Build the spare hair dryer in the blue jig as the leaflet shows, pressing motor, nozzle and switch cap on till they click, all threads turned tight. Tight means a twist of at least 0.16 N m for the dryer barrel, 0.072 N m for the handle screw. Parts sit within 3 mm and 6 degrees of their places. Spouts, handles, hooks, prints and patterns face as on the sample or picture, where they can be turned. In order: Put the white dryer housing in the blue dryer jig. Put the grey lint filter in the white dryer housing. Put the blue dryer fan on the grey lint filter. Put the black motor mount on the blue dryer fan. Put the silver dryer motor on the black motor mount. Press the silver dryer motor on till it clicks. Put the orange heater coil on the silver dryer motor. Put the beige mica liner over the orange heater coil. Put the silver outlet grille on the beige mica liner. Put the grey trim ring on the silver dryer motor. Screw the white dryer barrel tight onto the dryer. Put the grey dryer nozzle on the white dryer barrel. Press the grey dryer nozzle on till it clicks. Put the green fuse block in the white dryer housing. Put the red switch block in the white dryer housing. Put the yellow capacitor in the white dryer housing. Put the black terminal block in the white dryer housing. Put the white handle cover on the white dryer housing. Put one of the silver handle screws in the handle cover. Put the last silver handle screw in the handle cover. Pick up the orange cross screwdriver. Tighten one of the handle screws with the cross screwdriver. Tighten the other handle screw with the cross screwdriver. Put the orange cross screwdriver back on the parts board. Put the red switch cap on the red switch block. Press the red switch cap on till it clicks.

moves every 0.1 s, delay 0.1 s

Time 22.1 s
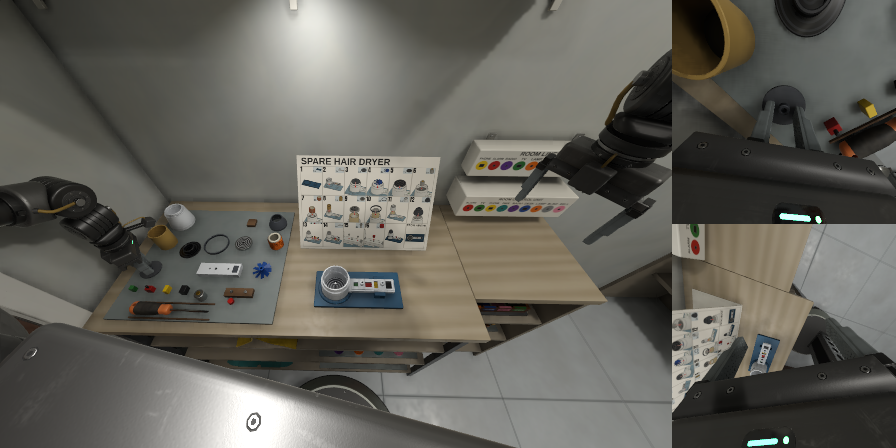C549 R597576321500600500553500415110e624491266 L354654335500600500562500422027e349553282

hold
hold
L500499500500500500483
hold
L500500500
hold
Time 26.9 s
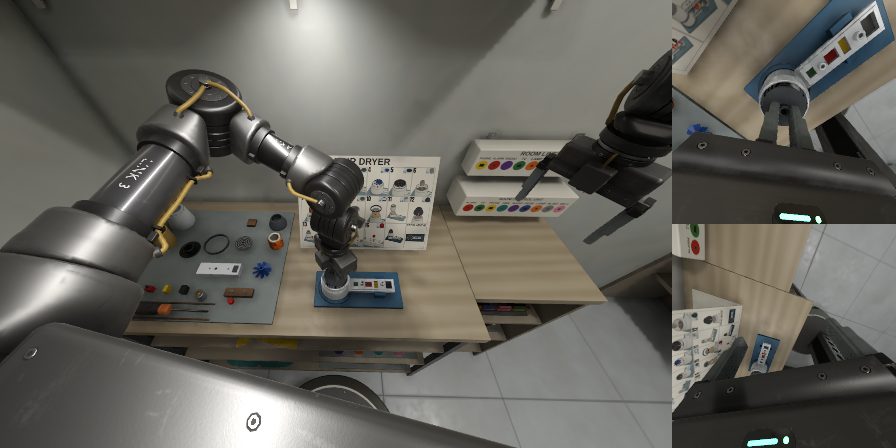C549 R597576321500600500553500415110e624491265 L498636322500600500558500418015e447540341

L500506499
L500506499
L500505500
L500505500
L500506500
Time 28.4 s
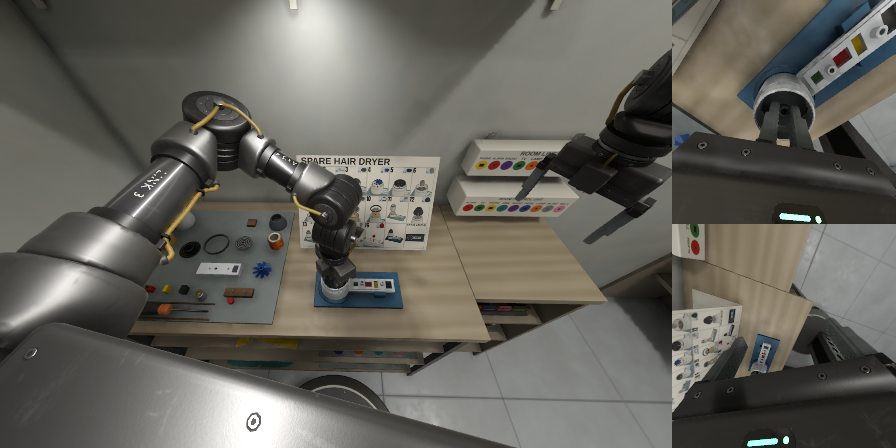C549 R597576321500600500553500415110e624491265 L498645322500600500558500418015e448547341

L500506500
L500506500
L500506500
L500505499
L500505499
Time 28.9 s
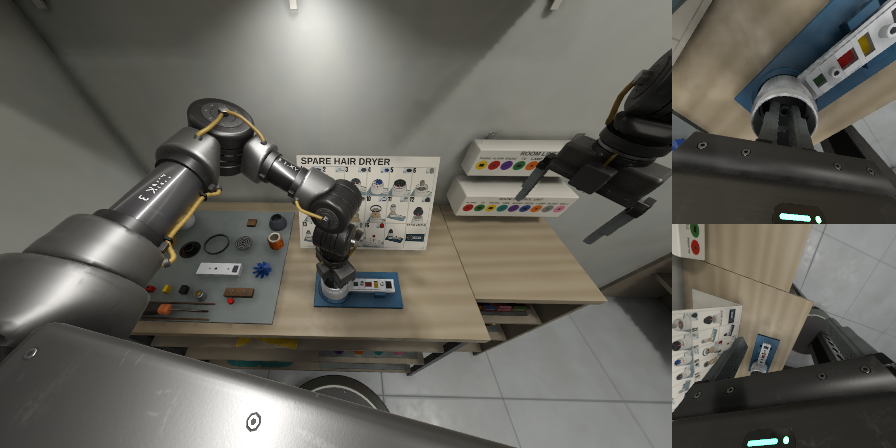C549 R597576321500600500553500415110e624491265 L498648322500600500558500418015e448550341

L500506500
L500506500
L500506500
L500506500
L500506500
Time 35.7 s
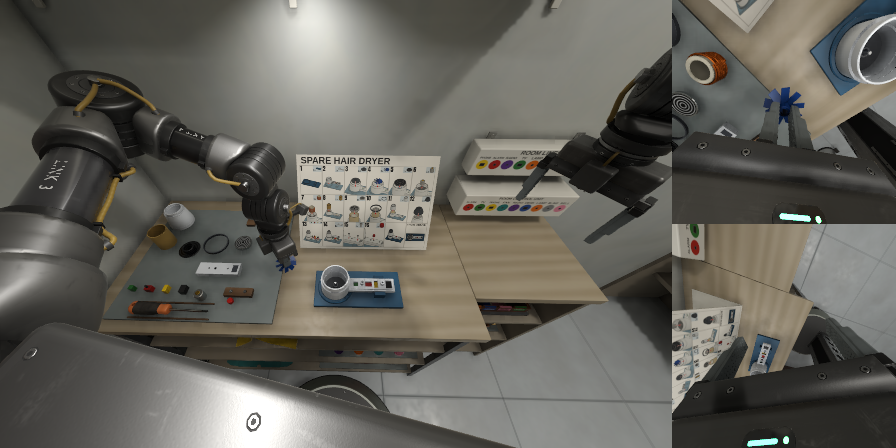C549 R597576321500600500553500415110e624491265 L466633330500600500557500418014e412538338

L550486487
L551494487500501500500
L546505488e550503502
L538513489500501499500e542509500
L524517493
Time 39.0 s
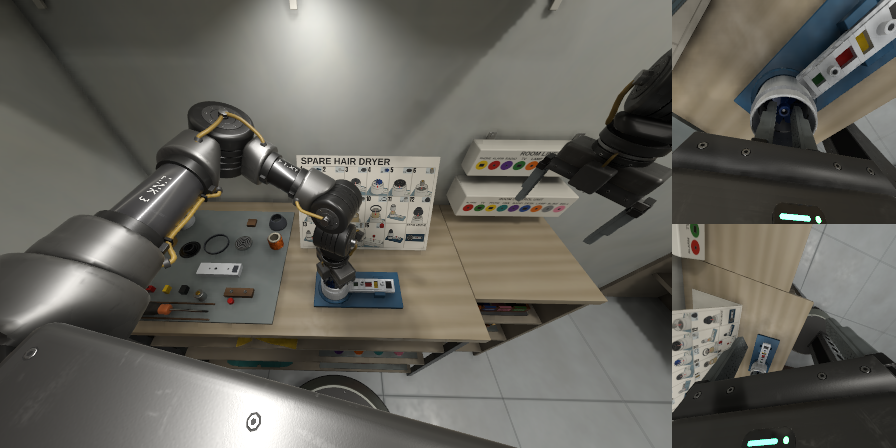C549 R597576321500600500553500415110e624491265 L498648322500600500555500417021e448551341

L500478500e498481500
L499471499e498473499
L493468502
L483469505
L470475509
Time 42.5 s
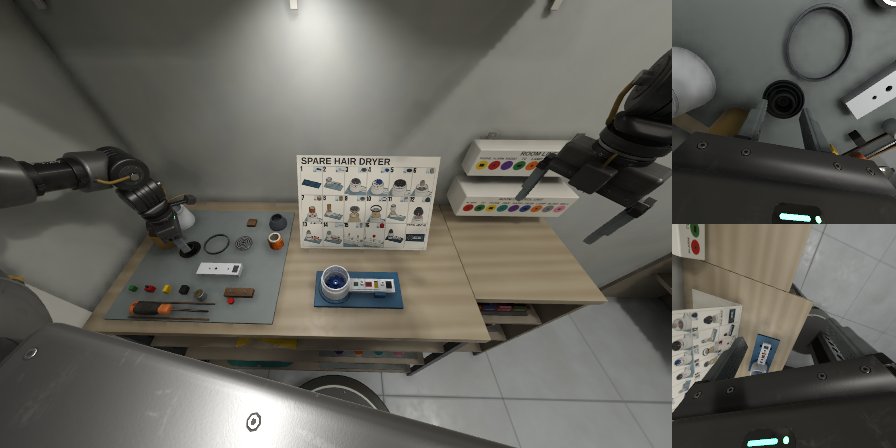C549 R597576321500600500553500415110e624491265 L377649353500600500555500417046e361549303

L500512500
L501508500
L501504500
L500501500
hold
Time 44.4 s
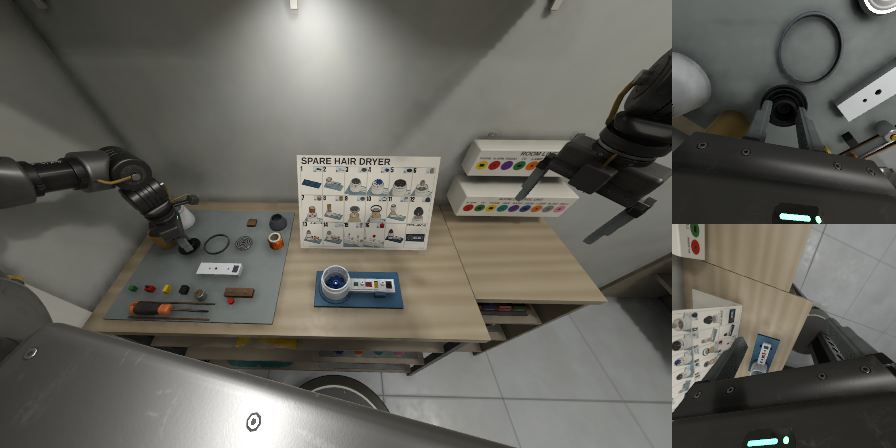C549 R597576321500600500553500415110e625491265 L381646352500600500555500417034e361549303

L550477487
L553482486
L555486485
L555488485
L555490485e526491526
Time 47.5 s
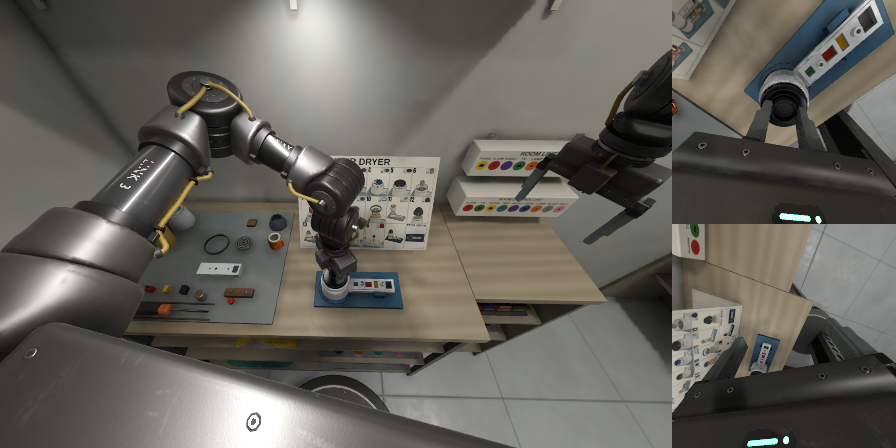C549 R597576321500600500553500415110e624491266 L498636322500600500554500416034e447540341

L500505500
L500505500
L499506500
L499506500
L500506500
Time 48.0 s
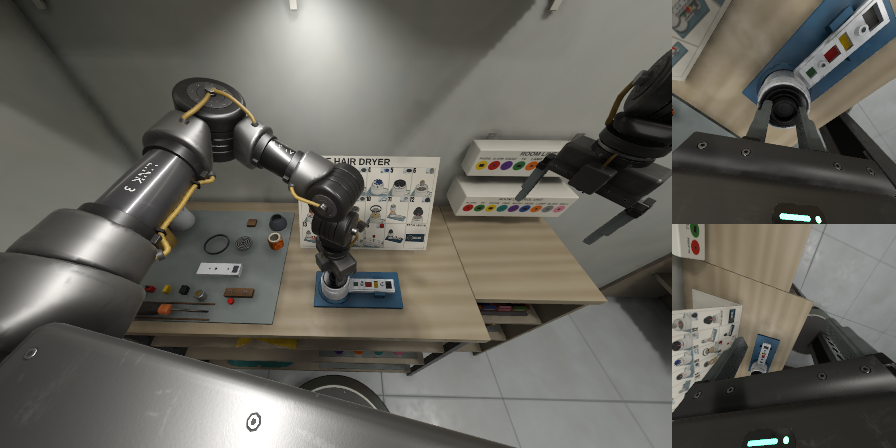C549 R597576321500600500553500415110e624491266 L498639322500600500554500416034e447542341

L500505500
L500506500
L500506500
L500506500
L500505500
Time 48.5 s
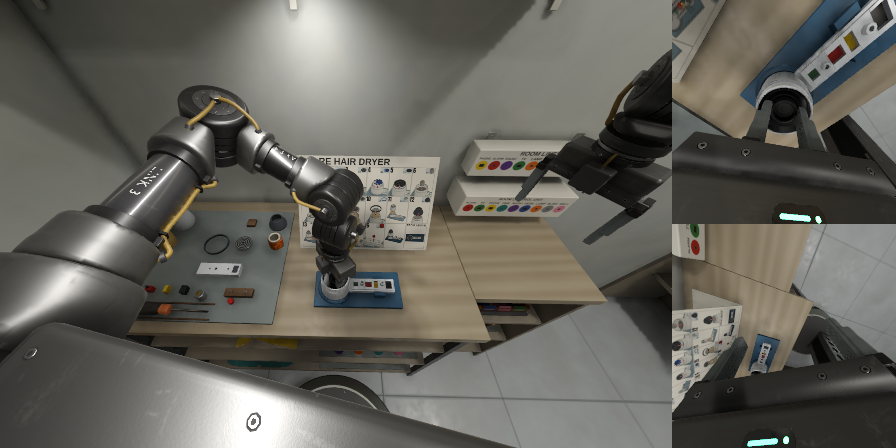C549 R597576321500600500553500415110e624491266 L498642322500600500554500416034e447545341

L500505499
L500506499
L500505500
L500503500
hold
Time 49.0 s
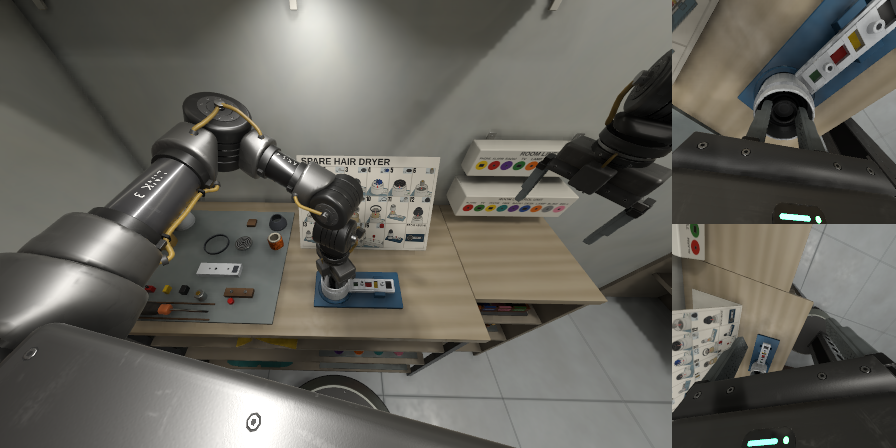C549 R597576321500600500553500415110e624491266 L498644322500600500554500416034e448548341

hold
L500501500500501500510
L500501500500501500506
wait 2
L500497500
L500489500
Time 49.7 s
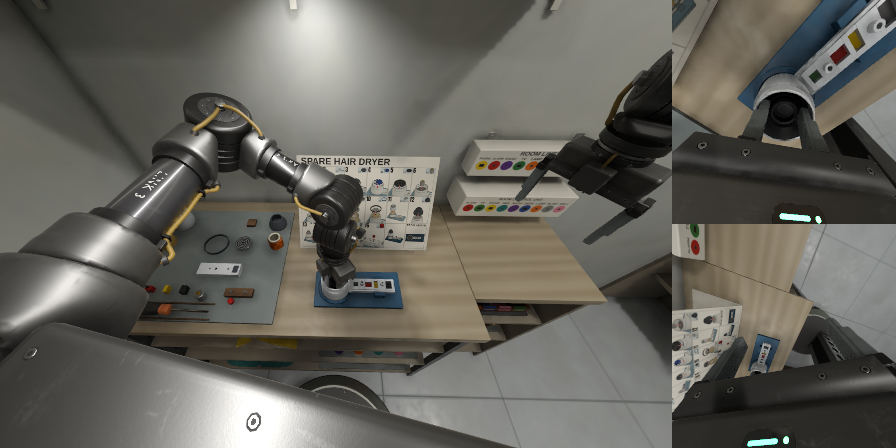C549 R597576321500600500553500415110e624491266 L498645322500600500553500415040e448548341

L499481500
L496474499
L489471499
L474472500e473475499
L459477499500500500497e458478499
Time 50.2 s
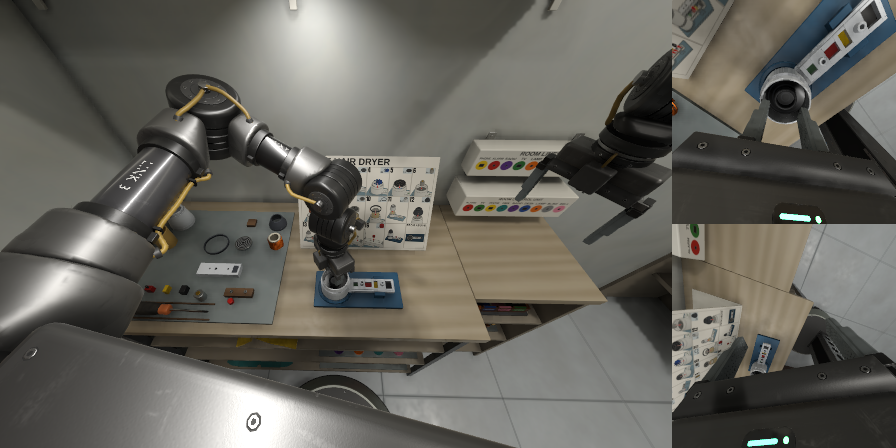C549 R597576321500600500553500415110e624491266 L496635322500600500553500415040e444540341

L448485499e449485497
L443493499e443492495
L442499498
L442502498
L442505498
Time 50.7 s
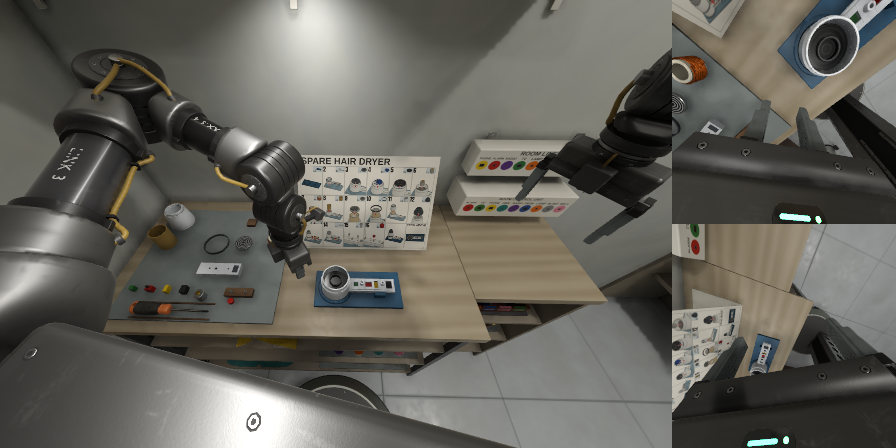C549 R597576321500600500553500415110e624491265 L470627321500600500553500415037e418533339

L442507497
L443508496
L442507496
L442507495e437510460
L442508493e440511454
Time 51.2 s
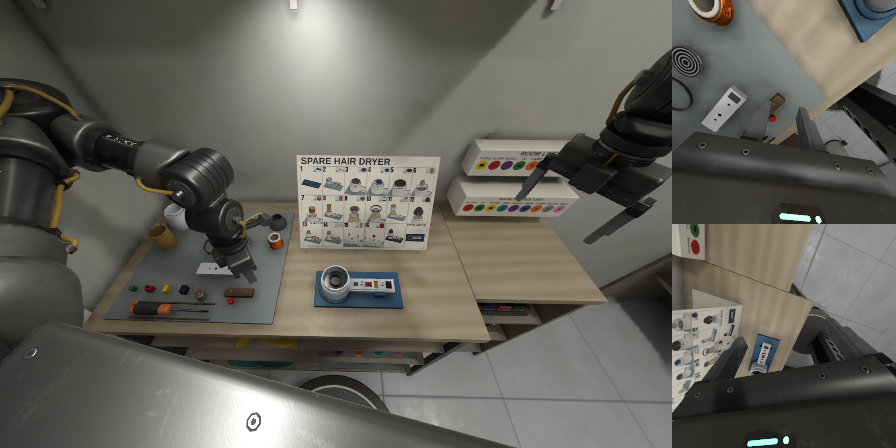C549 R597576321500600500553500415110e624491265 L440631319500600500553500415037e385539325

L443510492e445512450
L445513492
L449519492
L457523493
L473521496
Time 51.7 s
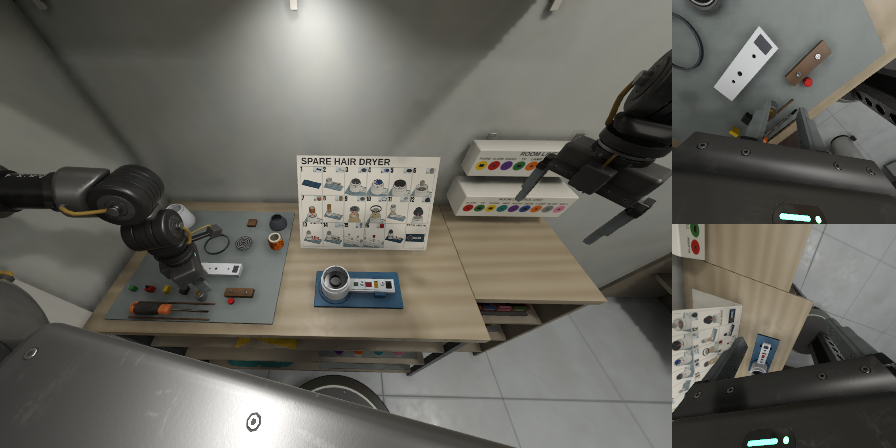C549 R597576321500600500553500415110e625491266 L411638314500600500553500415037e357546299

L487517499
L496509500
hold
hold
hold
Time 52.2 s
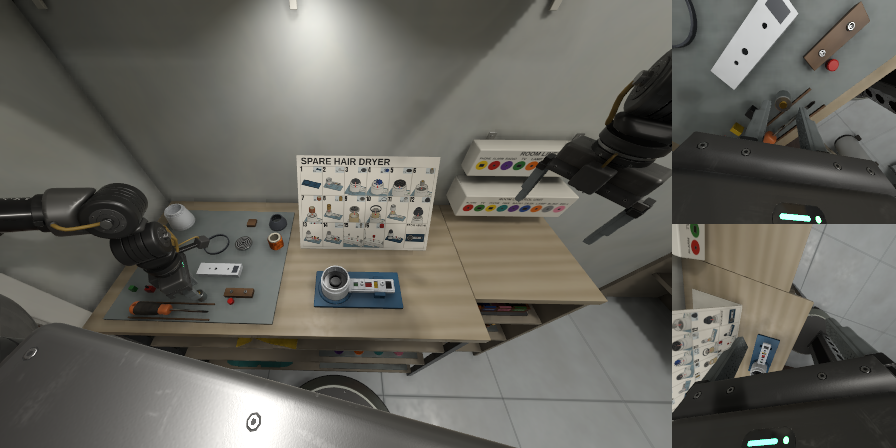C549 R597576321500600500553500415110e624491265 L403645313500600500553500415037e353550291

L499505500
L498512501
L499516501
L500516500
L500512499
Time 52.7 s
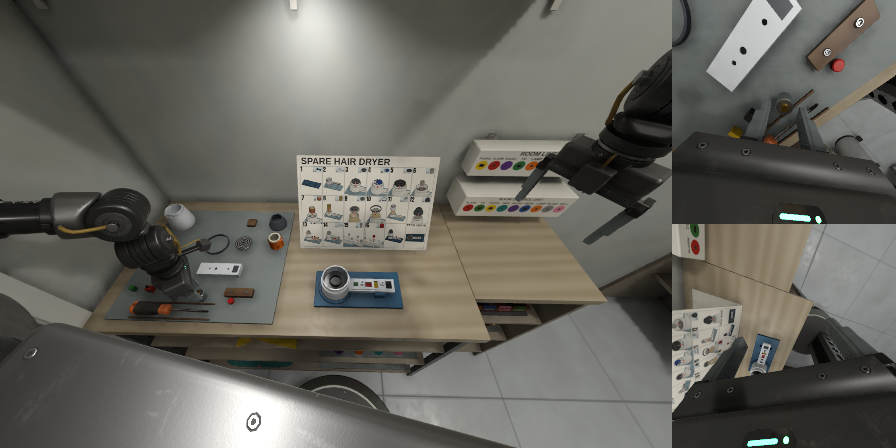C549 R597576321500600500553500415110e624491266 L403649313500600500553500415037e354552292

L500506500
L500502500
hold
hold
L500500500500499500484
hold
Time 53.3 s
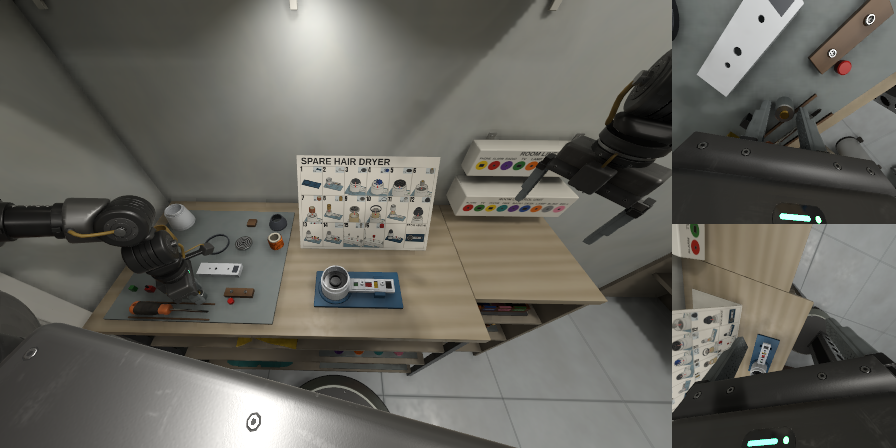C549 R597576321500600500553500415110e624491266 L403652313500600500553500415037e354553293

L500501500500500500500
hold
hold
hold
L502492500
L505483500
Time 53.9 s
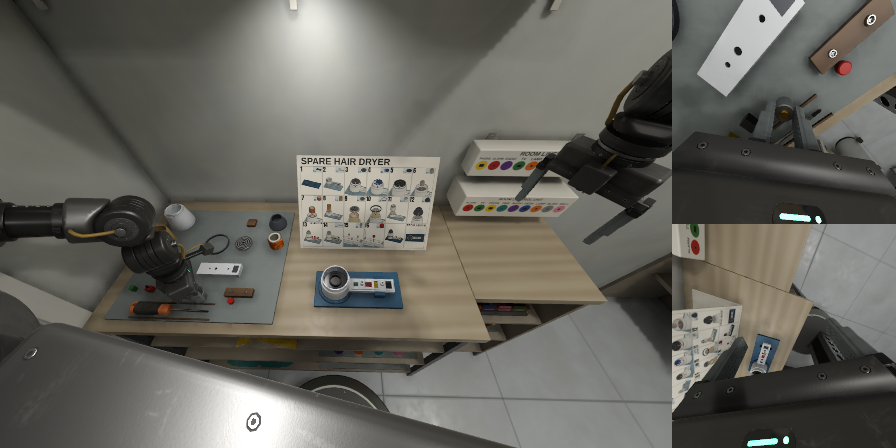C549 R597576321500600500553500415110e624491266 L403652313500600500554500416025e354553293

L517474502
L530471503
L543472505
L551476506
L555481506e551481554
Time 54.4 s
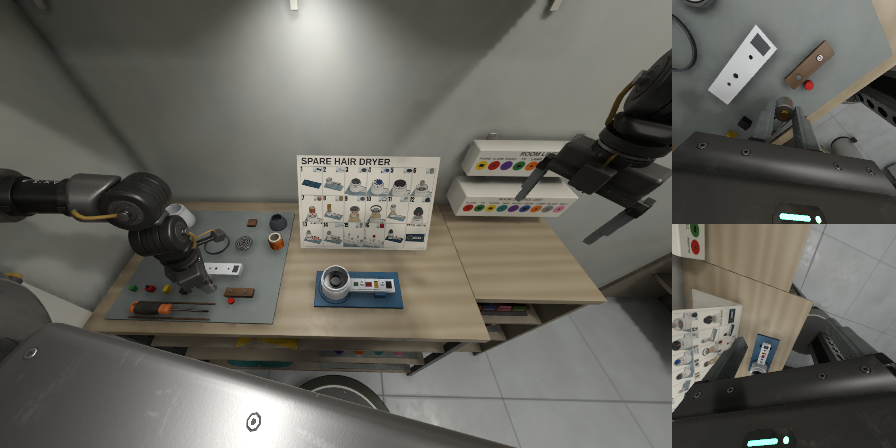C549 R597576321500600500553500415110e625491266 L417639315500600500554500416025e360548303

L555484506e556476550
L555485506e559477544
L555486505e559482537
L556487504500501499500e561485530
L556487504e561486524
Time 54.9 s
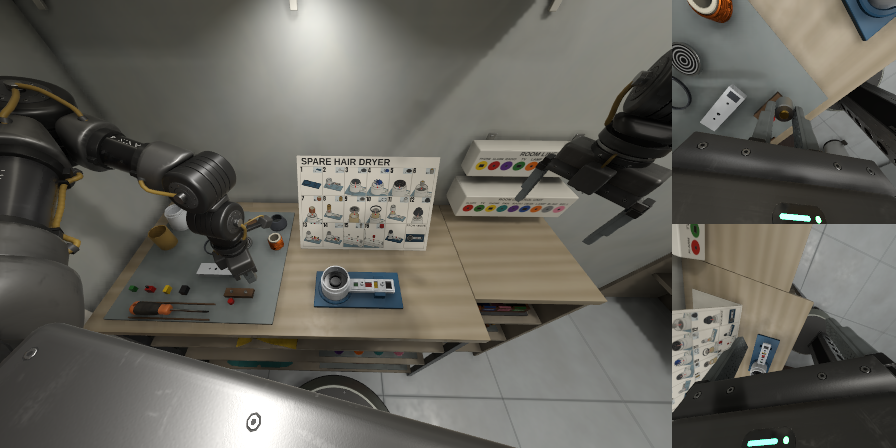C549 R597576321500600500553500415110e624491266 L446631319499600500554500416025e389537328

L557487504e560486520
L556488503e557489515
L556490502e558491510
L557494502e558494507
L557501502e556501505
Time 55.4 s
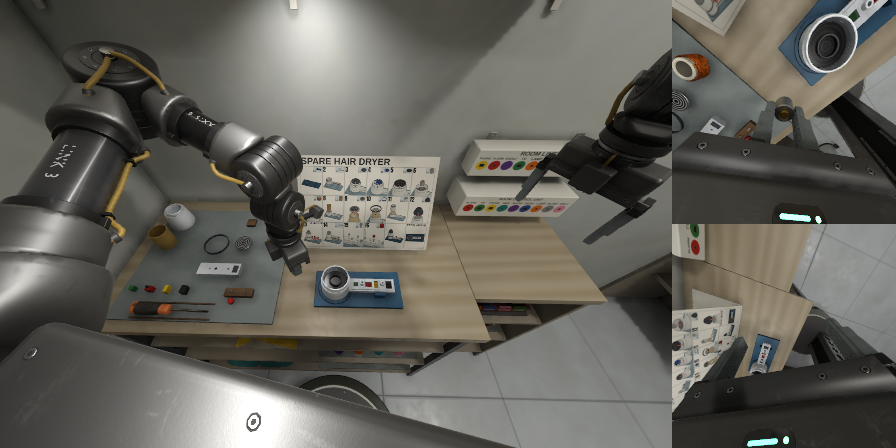C549 R597576321500600500553500415110e624491266 L476625321500600500553500415025e421531339

L554508501e553508503
L542517501e542515502
L528523501e530519501
L513524501
L504520500
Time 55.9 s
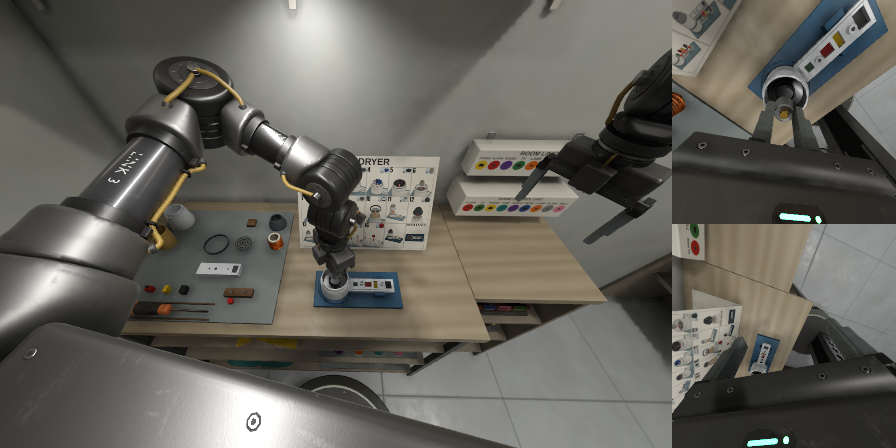C549 R597576321500600500553500415110e624491266 L497632322500600500553500415025e445536340

L499511500
L499504500
hold
hold
hold
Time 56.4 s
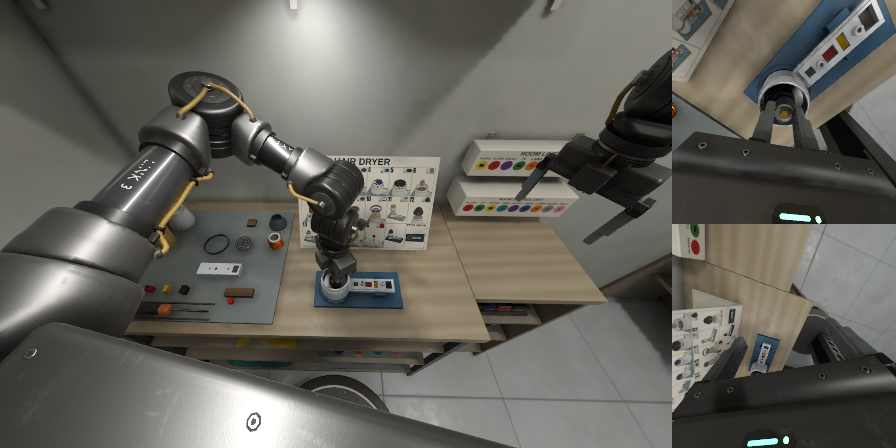C549 R597576321500600500553500415110e624491266 L498637322500600500553500415025e447540341

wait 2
L500501500
L500503500
L499504499
L499505500
L500505500
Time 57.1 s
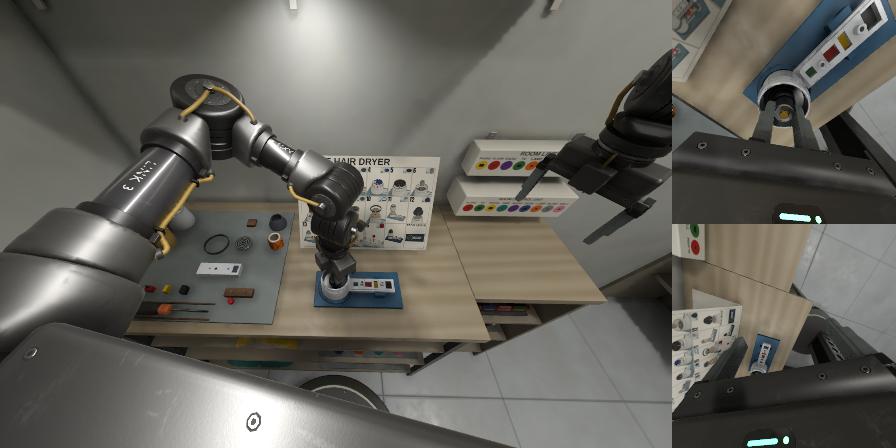C549 R597576321500600500553500415110e624491265 L498638322500600500553500415025e447541341

L500505500
L500505500
L500506500
hold
hold
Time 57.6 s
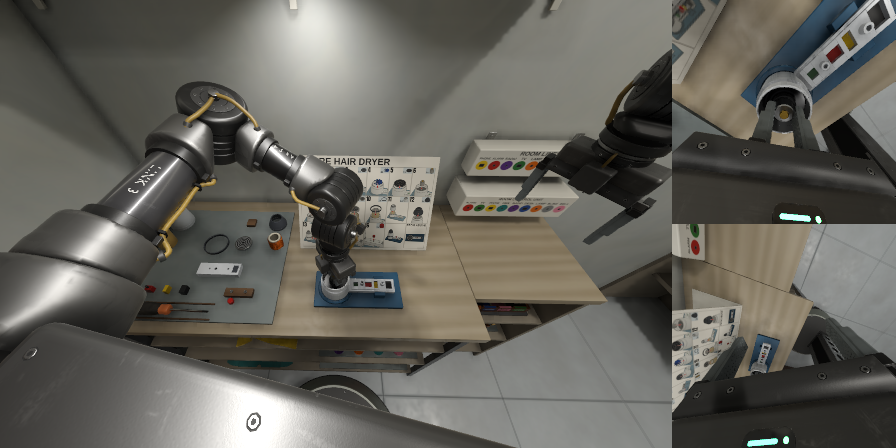C549 R597576321500600500553500415110e624491266 L498641322500600500553500415025e447544341

L500500500
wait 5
L500500500500500500510
L500500500500500500507
hold
hold
L500498499
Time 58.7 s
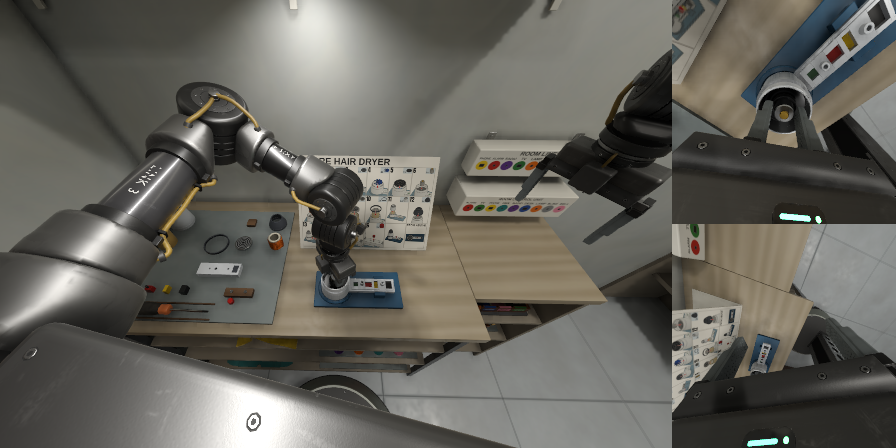C549 R597576321500600500553500415110e624491266 L498641322500600500553500415032e447544341

L500493499
L500488500
L500487500
L500489500
hold
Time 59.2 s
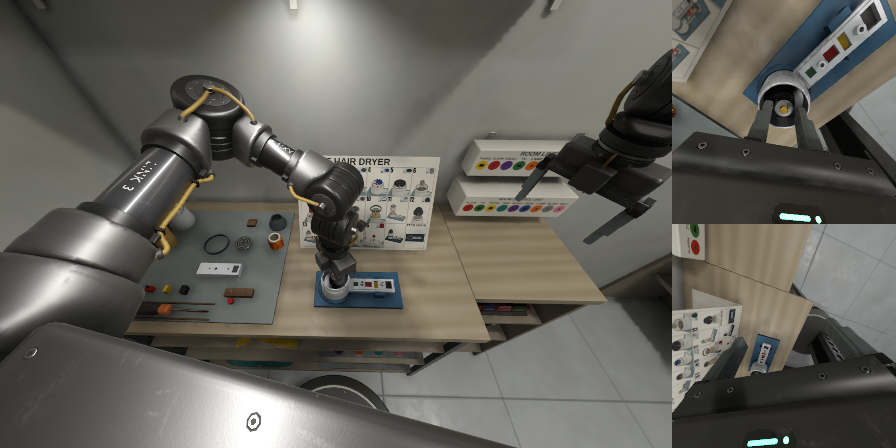C549 R597576321500600500553500415110e624491266 L498637322500600500553500415032e447541341

hold
L499500500500500500468
hold
hold
hold
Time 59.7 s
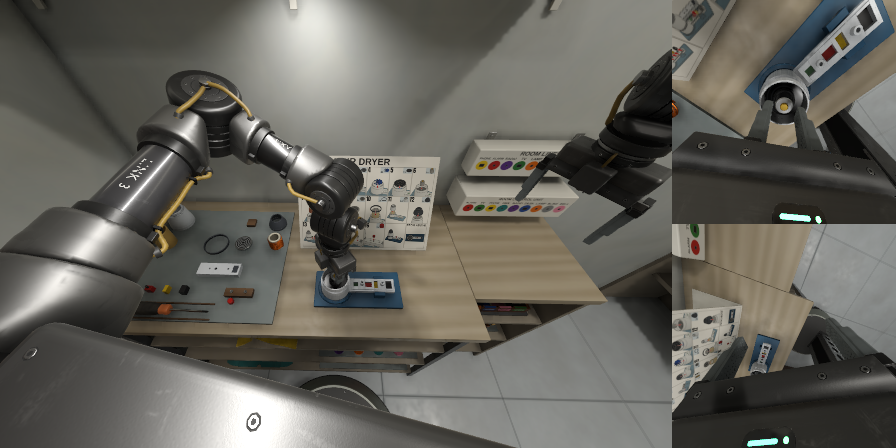C549 R597576321500600500553500415110e624491265 L498636322500600500553500415025e447540341

hold
hold
hold
L500503500
L500506500
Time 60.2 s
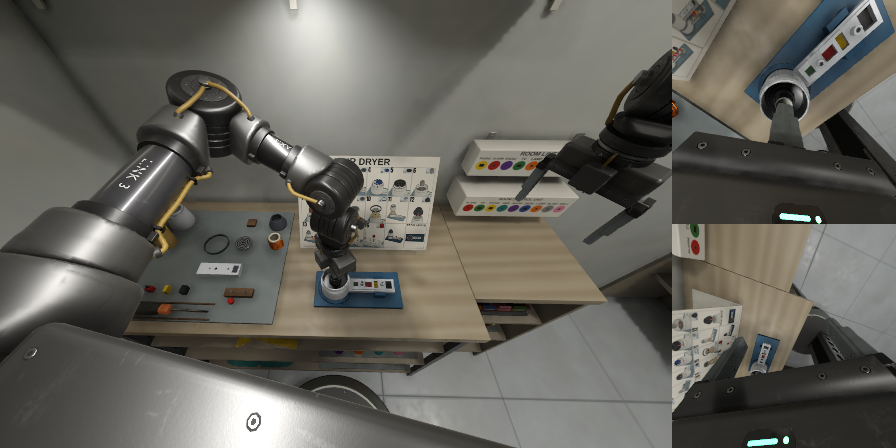C549 R597576321500600500553500415110e624491265 L498636322500600500553500415000e447540341

L500508500
L500508500
L500510500
L500512500
L500513500
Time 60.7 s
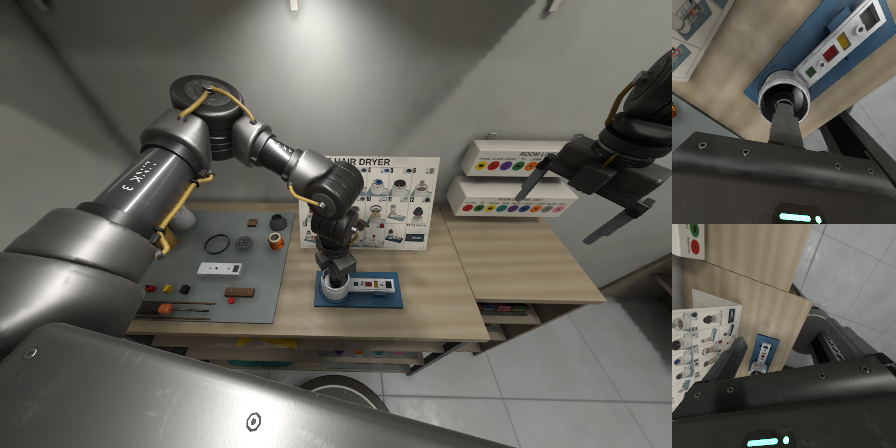C549 R597576321500600501553500415110e625491266 L498637323500600501553501415000e447542342

hold
hold
L500504500
L499495501
L495484504
L488474509
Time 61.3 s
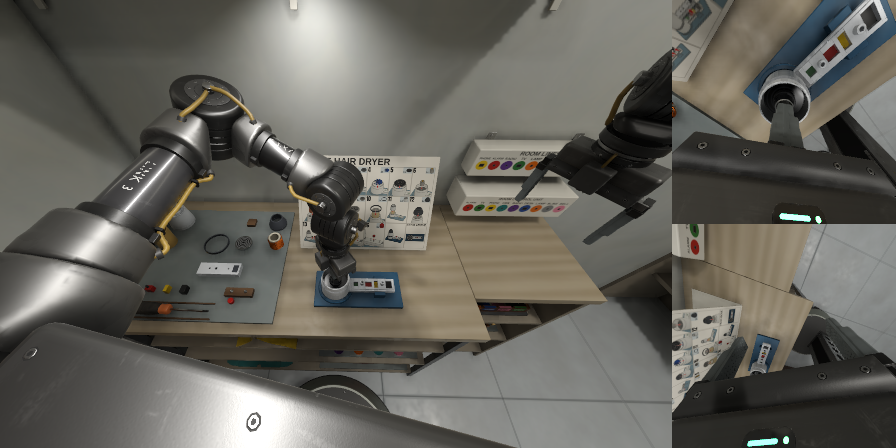C549 R597576321500600500553500415110e624491265 L498637322500600500553500415000e447541341

L475474518e466475499
L463480528500500500540
L457490535499500500540
L455498536499500500540
L455504536500500500540
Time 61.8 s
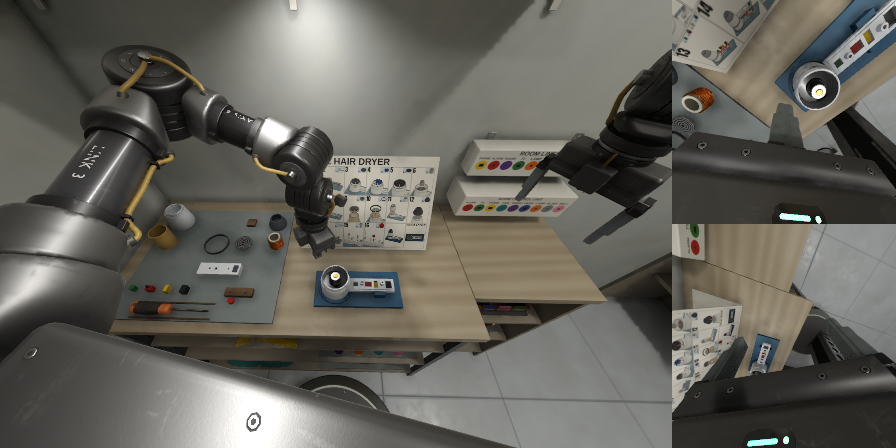C549 R597576321500600500553500415110e624491266 L484626333500600500553500415000e428532340

L454508535501500501540
L455511534501500501530e462505492
L456514532e468507492
L459519531500500500500e473511493
L463524528
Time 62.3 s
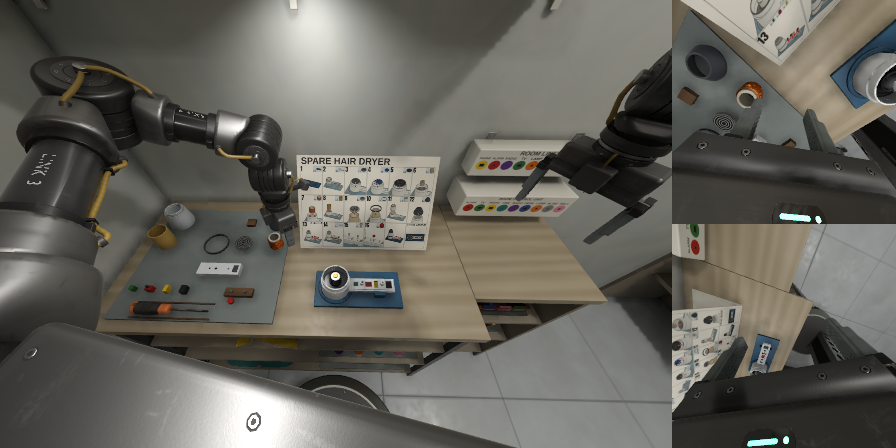C549 R597576321500600500553500415110e624491266 L460630351500600500553500415057e407535336

L475524519
L488519509
L497510503
L500503500
hold
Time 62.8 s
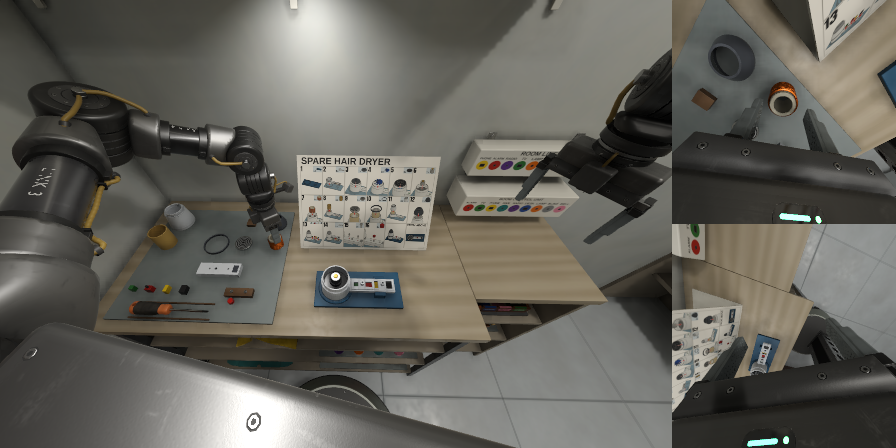C549 R597576321500600500553500415110e624491265 L448641359500600499553499415057e401542334

L500500500
L500501500
L500507500
L500513500
L499518500
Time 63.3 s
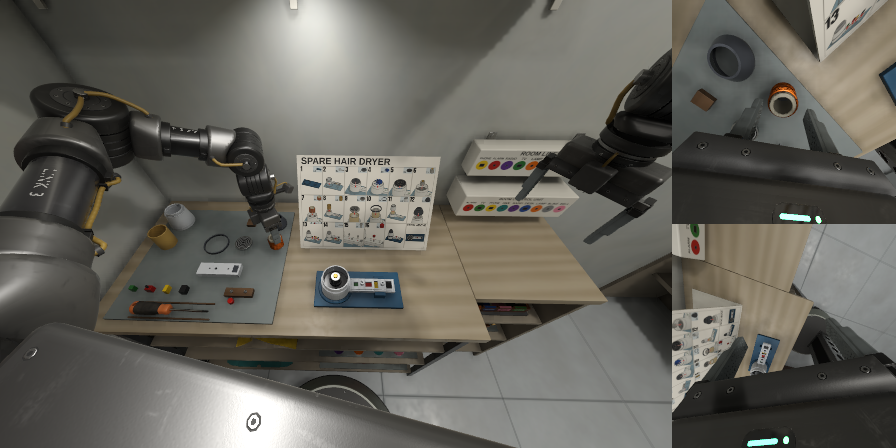C549 R597576321500600500553500415110e624491265 L448642359500600500553500415057e401542335

L499519500
L500514500
L500508500
hold
hold
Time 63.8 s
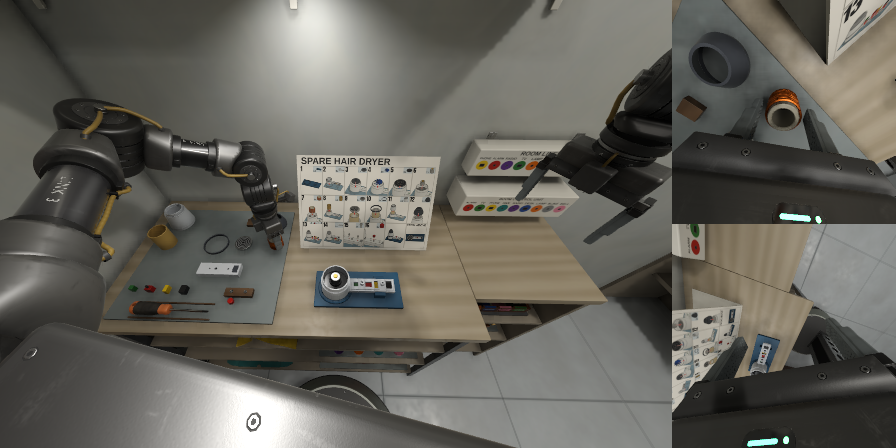C549 R597576321500600500553500415110e624491265 L448650359500600500553500415057e402548335

L500500500500500500483
hold
hold
L500500499
hold
hold
